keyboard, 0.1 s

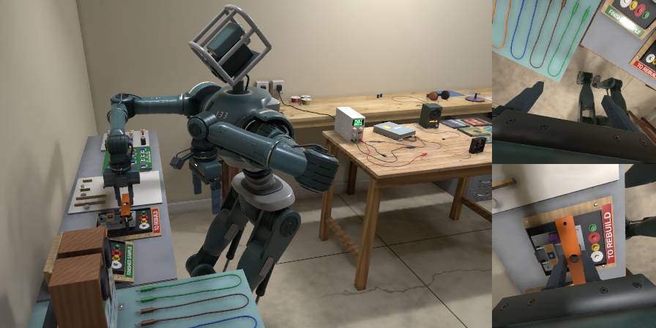R -404 663 1150, 0 100 1, 97 0 25, 27. L -105 523 923, 0 100 0, -49 0 87, 110. Base. Camera 755, 0 41 91, 100 0 0

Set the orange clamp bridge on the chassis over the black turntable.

R> f2 x6
